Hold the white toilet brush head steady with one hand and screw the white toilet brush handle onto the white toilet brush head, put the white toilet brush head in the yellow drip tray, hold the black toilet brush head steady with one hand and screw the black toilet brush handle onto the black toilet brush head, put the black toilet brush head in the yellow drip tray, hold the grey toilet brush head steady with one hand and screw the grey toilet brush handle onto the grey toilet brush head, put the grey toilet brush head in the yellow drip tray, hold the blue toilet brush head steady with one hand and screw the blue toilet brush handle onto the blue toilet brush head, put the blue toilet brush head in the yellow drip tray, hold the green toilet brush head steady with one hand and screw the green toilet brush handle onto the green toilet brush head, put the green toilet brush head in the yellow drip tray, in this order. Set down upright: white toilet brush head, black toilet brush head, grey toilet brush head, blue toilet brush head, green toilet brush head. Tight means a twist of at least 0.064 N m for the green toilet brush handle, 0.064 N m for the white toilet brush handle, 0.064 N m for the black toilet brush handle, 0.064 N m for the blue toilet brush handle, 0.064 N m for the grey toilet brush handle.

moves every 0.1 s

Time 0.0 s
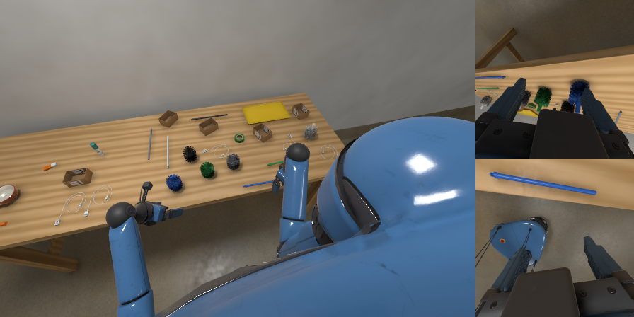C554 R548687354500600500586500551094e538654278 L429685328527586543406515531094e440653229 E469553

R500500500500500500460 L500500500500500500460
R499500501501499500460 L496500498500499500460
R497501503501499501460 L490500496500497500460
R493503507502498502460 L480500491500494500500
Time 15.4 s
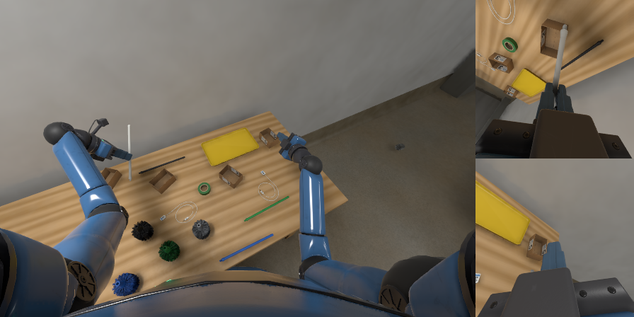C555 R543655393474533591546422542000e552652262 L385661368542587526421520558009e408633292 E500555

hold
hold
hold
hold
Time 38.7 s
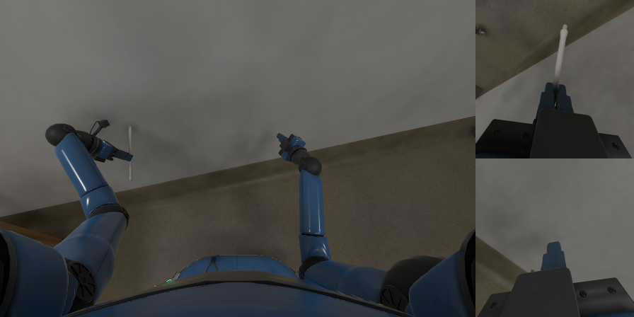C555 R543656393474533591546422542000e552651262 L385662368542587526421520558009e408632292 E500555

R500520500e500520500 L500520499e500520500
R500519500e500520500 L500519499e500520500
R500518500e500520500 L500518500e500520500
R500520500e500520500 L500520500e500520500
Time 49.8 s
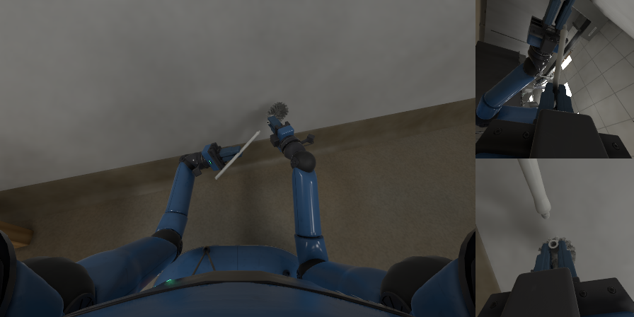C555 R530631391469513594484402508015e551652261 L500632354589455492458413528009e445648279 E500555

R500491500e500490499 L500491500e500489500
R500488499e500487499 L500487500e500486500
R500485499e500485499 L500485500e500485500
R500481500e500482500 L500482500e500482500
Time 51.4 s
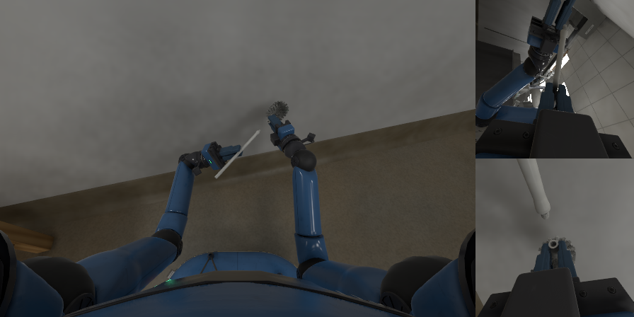C555 R530630391469513594484402508015e551652262 L500631354589455492458413528009e445647279 E500555

R500480500e500480500 L500480500e500480500
R500479499e500480500 L500479500e500480500
R500480499e500480500 L500480500e500480500
R500479500e500480500 L500479500e500480499
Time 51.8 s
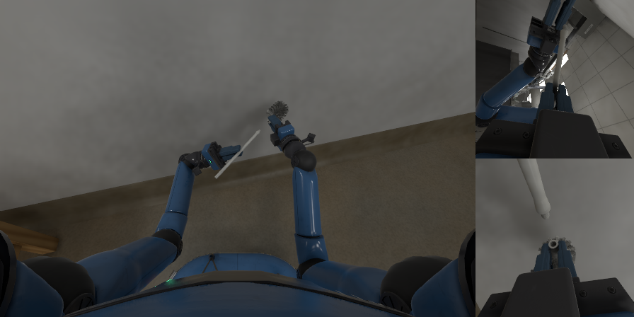C555 R530630391469513594484402508015e551653262 L500631354589455492458413528009e445649279 E500555

R500479500e500480500 L500479500e500480499
R500480500e500480500 L500481499e500480500
R500480500e500480500 L500480499e500480499
R500480500e500480500 L500479500e500480500
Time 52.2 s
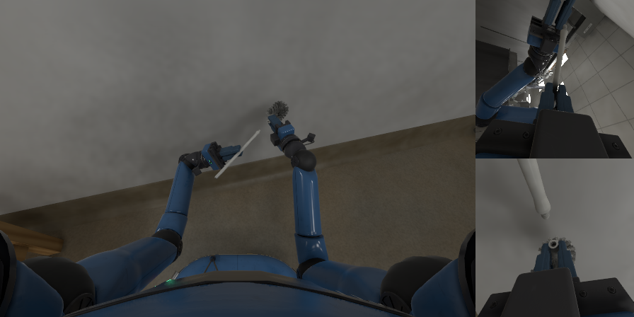C555 R530630391469513594484402508015e551653262 L500631354589455492458413528009e445649279 E500555

R500480500e500480500 L500481500e500480500
R500480500e500480500 L500480500e500480500
R500480500e500480499 L500480500e500480500
R500480499e500480500 L500480500e500480500
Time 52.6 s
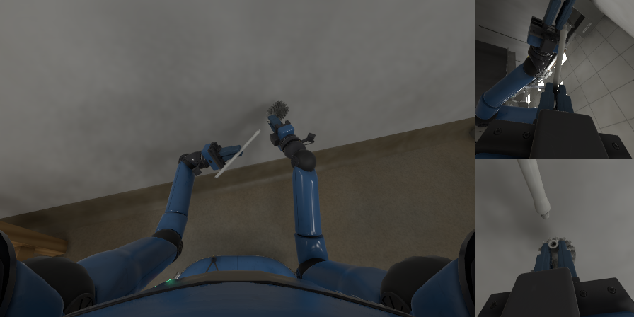C555 R530630391469513594484402508015e551652262 L500631354589455492458413528009e445647279 E500555

R500480499e500480500 L500480500e500480500
R500479500e500480500 L500479500e500480500
R500480500e500480500 L500480500e500480500
R500480500e500480500 L500480500e500480500
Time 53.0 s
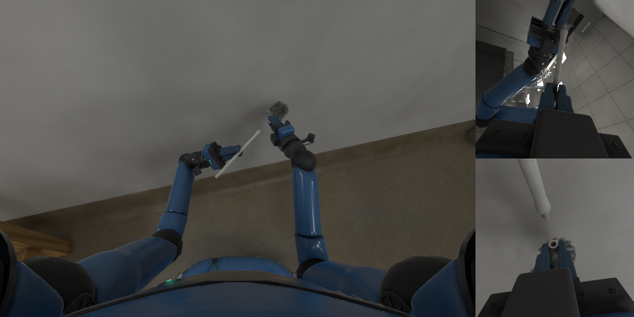C555 R530630391469513594484402508015e551653262 L500631354589455492458413528009e445649279 E500555

R500479500e500480500 L500480499e500480499
R500478500e500480500 L500479499e500480499
R500479500e500480500 L500479500e500480500
R500480500e500480500 L500479500e500480500
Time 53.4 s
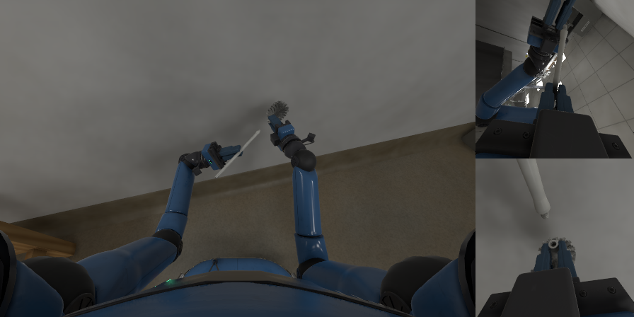C555 R530630391469513594484402508015e551653262 L500631354589455492458413528009e445649279 E500555

R500480500e500480499 L500480500e500480500
R500482499e500480499 L500482500e500480500
R500485499e500481498 L500485500e500480501
R500489500e500484498 L500489500e500484500
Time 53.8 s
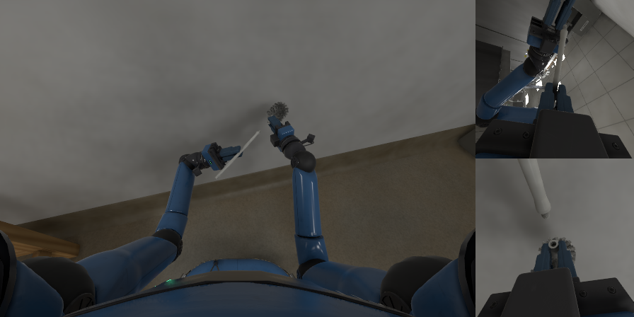C555 R530631391469513594484402508015e551653261 L500632354589455492458413528009e445648279 E500555

R500492500e500490499 L500492500e500490500
R500495500e500496500 Le500496500
L500498500
hold
hold
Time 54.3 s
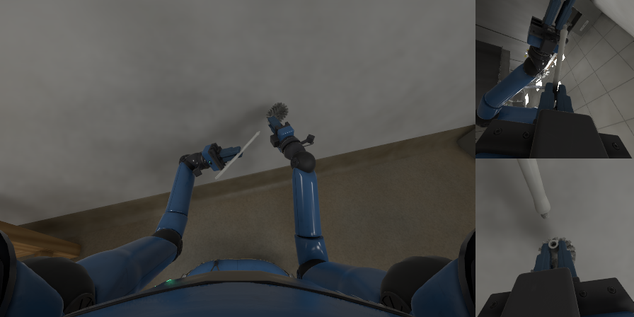C555 R530631391469513594484402508015e551652261 L500632354589455492458413528009e445647279 E500555

hold
L500498500
R499496500e500496500 L500496500e500497500
R499492500e500492500 L500493500e500493500
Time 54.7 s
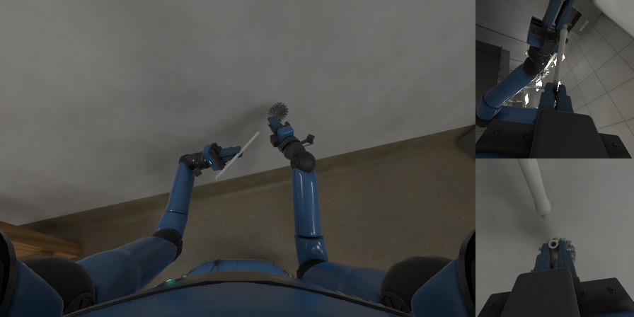C555 R529631391469513594484402508015e551653261 L500632354589455492458414528009e445648279 E500555

R500489499e500489500 L500489499e500489500
R500486499e500486499 L500486499e500486500
R500482500e500483500 L500483500e500483500
R500479500e500481501 L500480500e500481500
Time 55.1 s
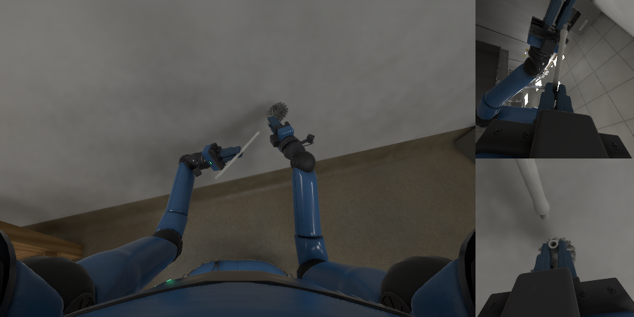C555 R529631391469513594484402508015e551653261 L500632354589455492458414528009e445648279 E500555

R500477500e500480501 L500476500e500481499
R500476500e500480502 L500475500e500481499
R500477500e500480501 L500477499e500481499
R500479499e500480500 L500480499e500480499
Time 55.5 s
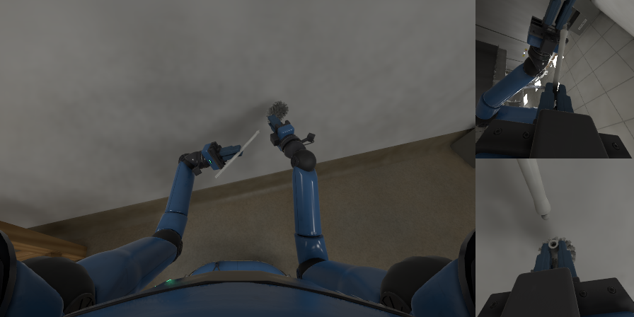C555 R529630391469513594484402508015e551653262 L500631354589455492458413528009e445649279 E500555

R500479499e500480500 L500479500e500480500
R500481500e500480500 L500480500e500480500
R500480500e500480500 L500481500e500480500
R500479500e500480500 L499480500e500480500
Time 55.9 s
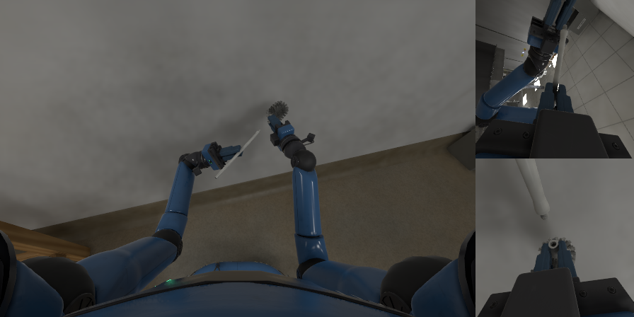C555 R529630391469513594484402508015e551653262 L500631354589455492458414528009e445649279 E500555

R500479500e500480500 L499478500e500480500
R500480500e500480500 L500479499e500480500
R500479499e500480500 L500480499e500480499
R500479499e500480500 L500480500e500480500
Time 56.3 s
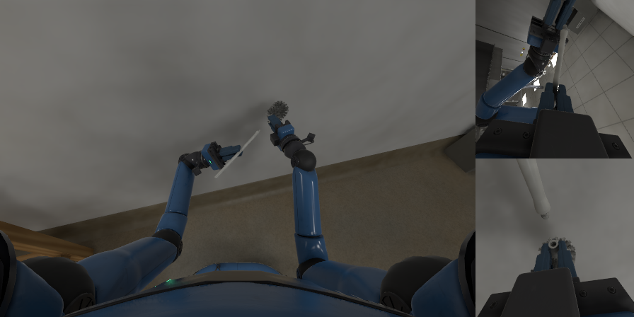C555 R529629391469513594484402508015e551653262 L500631354589455492458413528009e445649279 E500555

R500481500e500480500 L500481500e500480500
R500481500e500480499 L500481500e500480500
R500479500e500480500 L500479500e500480500
R500479500e500480500 L500479500e500480500
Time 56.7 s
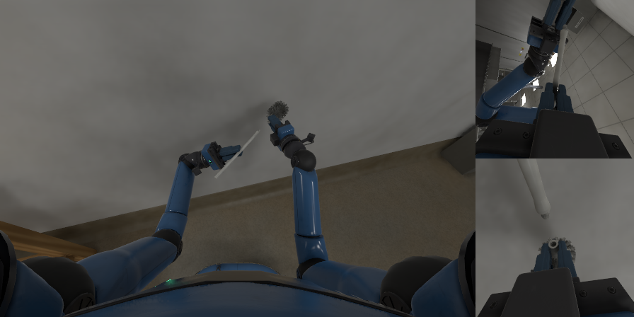C555 R529630391469513594484402508015e551653262 L500631354589455492458413528009e445649279 E500555

R500480499e500480500 L500480499e500480500
R500479499e500480500 L500479499e500480499
R500479500e500480500 L500479500e500480500
R500480500e500480500 L500481500e500480500
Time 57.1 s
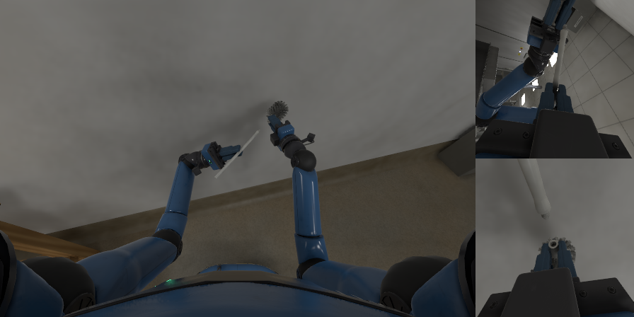C555 R529630391469513594484402508015e551652262 L500631354589455492458413528009e445647279 E500555

R500480500e500480500 L500480500e500480500
R500480500e500480500 L500480500e500480500
R500480500e500480500 L500480500e500480500
R500479499e500480500 L500479499e500480500
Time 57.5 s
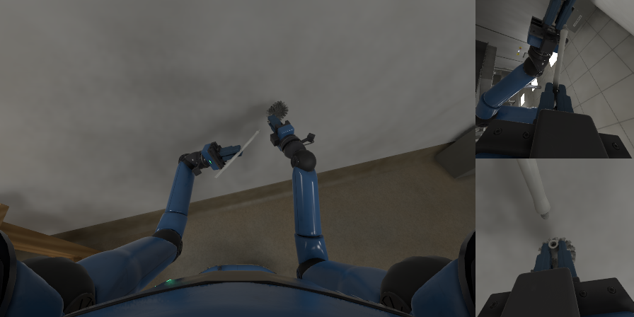C555 R530630391469513594484402508015e551653262 L500631354589455492458414528009e445649279 E500555

R500479499e500480500 L500479499e500480499
R500480500e500480500 L500480500e500480500
R500479500e500480500 L500480500e500480500
R500480500e500480500 L500480500e500480500
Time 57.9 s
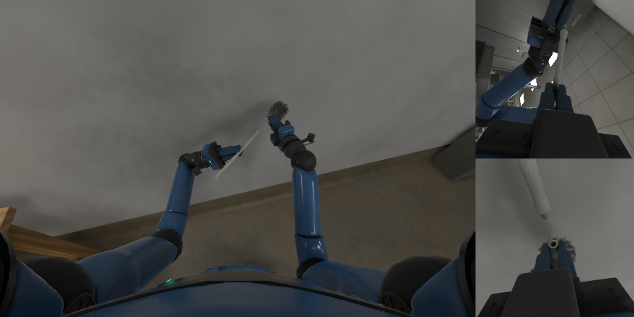C555 R530630391469513594484402508015e551653262 L500631354589455492458413528009e445649279 E500555

R500480500e500480500 L500479500e500480500
R500480499e500480500 L500480500e500480500
R500479499e500480500 L500480499e500480500
R500480500e500480500 L500480499e500480500
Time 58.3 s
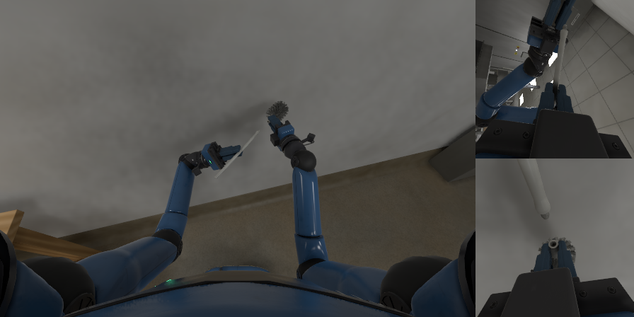C555 R530630391469513594484402508015e551653262 L500631354589455492458413528009e445649279 E500555

R500481500e500480500 L500481500e500480500
R500483500e500480499 L500483500e500480500
R500487500e500482498 L500486500e500481500
R500490499e500487498 L500490500e500487500
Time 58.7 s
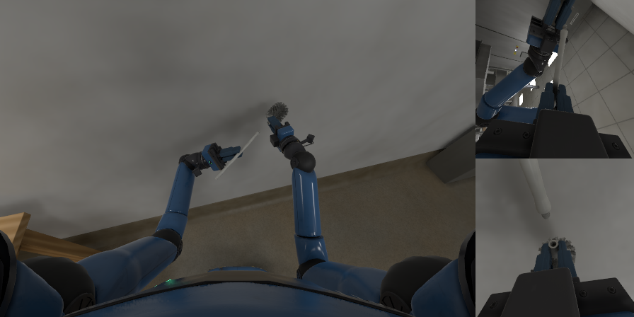C555 R530631391469513594484402508015e551652261 L500632354589455492458413528009e445647279 E500555

R500493499e500493499 L500494500e500493500
R500496500 L500497500
L500498500
hold
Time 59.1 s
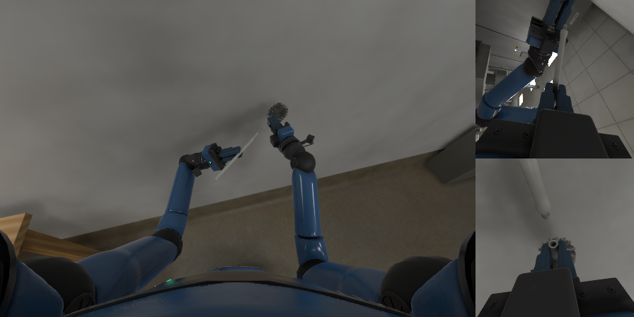C555 R530632391469513594484402508015e551652261 L500632354589455492458413528009e445647279 E500555

hold
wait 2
B498502501
B496505502
B495508502
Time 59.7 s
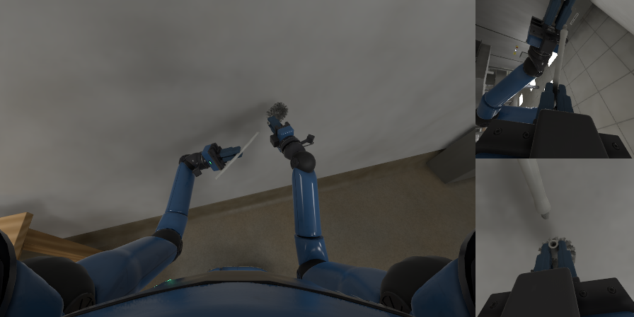C555 R529632391469513594484402508015e550652260 L500633353589455492459413528009e444647278 E500555

B493510503
B491512505
B489514506
B487517506
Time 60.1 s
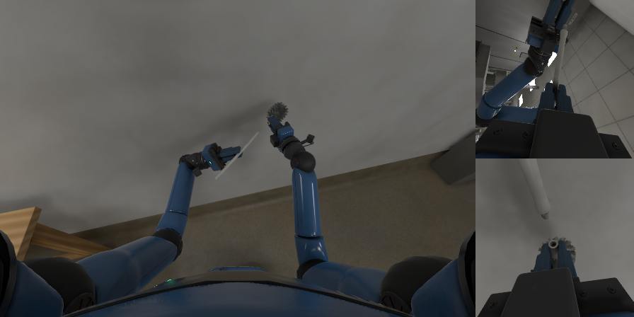C555 R530632391469513594484402508015e551652261 L500632354589455492458414528009e445647279 E500555

B485519507
B484522508
B482524508
B480526509
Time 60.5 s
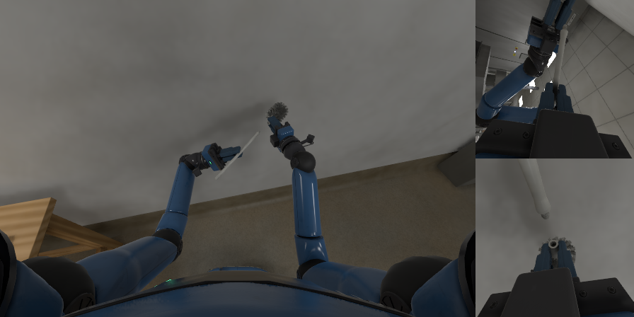C555 R529632391469513594484402508015e549652260 L500632354589455492459413528009e442647278 E500555

B479528510
B478530511
B476531512
B474533512
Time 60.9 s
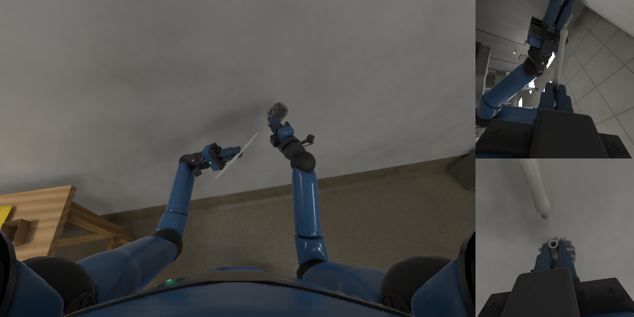C555 R530632391469513594484402508015e550652261 L500632354589455492458413528009e444647279 E500555

B473535513
B473537513
B472538514
B470539514
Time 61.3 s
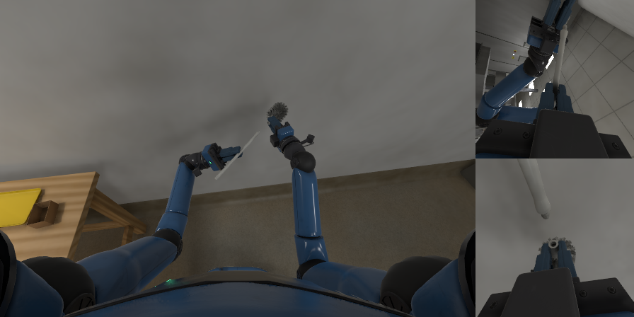C555 R530631391469513594484402508015e551652261 L500632354589455492458413528009e445647279 E500555

B469540515
B468541515
B468542515
B467543516
